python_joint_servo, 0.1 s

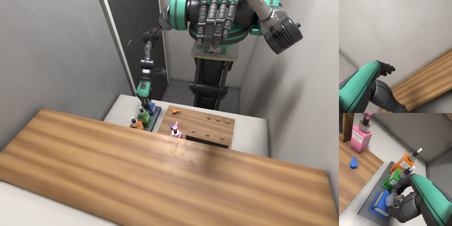R joints -19 46 6 126 31 -65 25, 390 -317 115, 0 0 -100, 100 -2 0, 29, tips 15 25 124, 24 68 125, 7 69 124, -10 40 58, -21 40 53. L joints 96 8 -48 83 25 -96 46, 581 2 625, 50 0 -87, -87 0 -50, 96, tips 15 12 123, 21 -106 124, 4 -106 125, -13 -107 122, -28 -104 102. Torso joints 354. Base. Camera 980 46 855, -57 -23 -78, -28 96 -8
right.servo_j([-0.332, 0.796, 0.106, 2.206, 0.537, -1.139, 0.435])
right.gripper.move(0.029)
right.move_thumb(0.015, 0.025, 0.124)
right.move_index(0.024, 0.068, 0.125)
right.move_middle(0.007, 0.069, 0.124)
right.move_ring(-0.010, 0.040, 0.058)
right.move_little(-0.021, 0.040, 0.053)
left.servo_j([1.676, 0.147, -0.834, 1.454, 0.445, -1.684, 0.798])
left.gripper.move(0.096)
left.move_thumb(0.015, 0.012, 0.123)
left.move_index(0.021, -0.106, 0.124)
left.move_middle(0.004, -0.106, 0.125)
left.move_ring(-0.013, -0.107, 0.122)
left.move_little(-0.028, -0.104, 0.102)
torso.move(0.354)
base.move(0.000, 0.000, 0.000)

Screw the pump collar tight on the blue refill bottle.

right.servo_j([-0.201, 0.594, -0.029, 2.228, 0.099, -1.462, 0.861])
right.gripper.move(0.014)
right.move_thumb(0.017, 0.039, 0.121)
right.move_index(0.023, 0.063, 0.124)
right.move_middle(0.006, 0.063, 0.123)
right.move_little(-0.021, 0.041, 0.052)
left.servo_j([1.676, 0.146, -0.835, 1.450, 0.444, -1.681, 0.798])
